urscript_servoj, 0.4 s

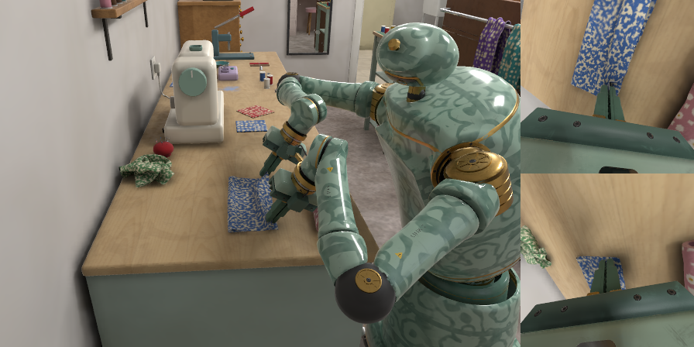R joints 116 40 -85 137 104 -123 50, 537 -139 156, 53 -4 -85, -84 6 -53, 2. L joints 92 36 -60 136 97 -121 -139, 538 87 158, 50 -25 -83, -87 -13 -48, 2. Torso joints 66. Base. Camera 622 902 686, -6 -89 -46, -100 7 0
servoj([2.0214, 0.6924, -1.4865, 2.3833, 1.8215, -2.1426, 0.8755]) # right
rq_move(251) # right
servoj([1.6046, 0.6315, -1.0557, 2.3724, 1.6941, -2.1129, -2.4312]) # left
rq_move(251) # left
set_torso([0.066])
set_base([0.000, 0.000, 0.0000])

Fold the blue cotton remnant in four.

servoj([2.0277, 0.6950, -1.4910, 2.3969, 1.8278, -2.1454, 0.8890]) # right
rq_move(255) # right
servoj([1.6071, 0.6384, -1.0588, 2.3865, 1.6984, -2.1148, -2.4197]) # left
rq_move(255) # left
set_base([0.000, 0.000, -0.0004])
